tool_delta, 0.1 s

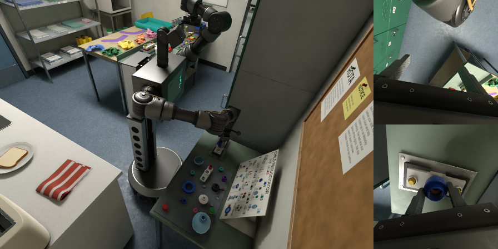R 344 1004 870, 0 100 0, -2 0 -100, 50. L 68 446 1336, 0 99 16, -97 -4 24, 110. Base. Camera 1807, 6 69 72, 100 -9 0

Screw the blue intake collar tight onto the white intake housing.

R500500500500500558491 L500500500 B500500500
